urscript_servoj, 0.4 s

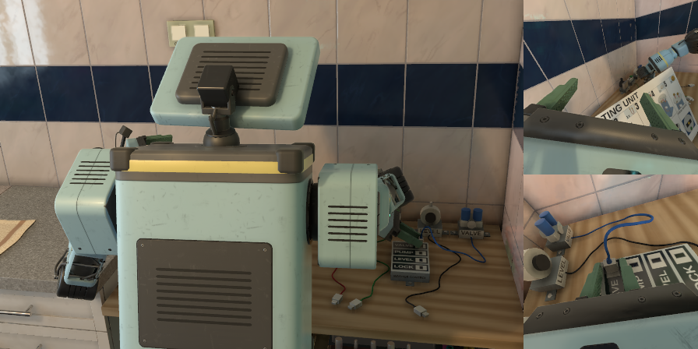R joints 93 17 -118 43 -125 94 132, 592 -415 53, -4 -86 -51, -100 5 0, 30. L joints 38 28 13 115 -89 71 -59, 506 252 347, 56 -83 -7, -77 -49 -40, 110. Torso joints 473. Base. Camera -1038 -292 956, 90 18 -39, 17 -98 -6
servoj([1.6192, 0.2997, -2.0565, 0.7586, -2.1821, 1.6407, 2.3028]) # right
rq_move(185) # right
servoj([0.6583, 0.4827, 0.2319, 2.0063, -1.5515, 1.2355, -1.0297]) # left
rq_move(0) # left
set_torso([0.473])
set_base([0.000, 0.000, 0.0000])

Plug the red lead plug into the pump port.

servoj([1.6312, 0.3096, -2.0444, 0.7888, -2.1716, 1.6447, 2.3027]) # right
servoj([0.6569, 0.4820, 0.2320, 2.0055, -1.5514, 1.2355, -1.0309]) # left
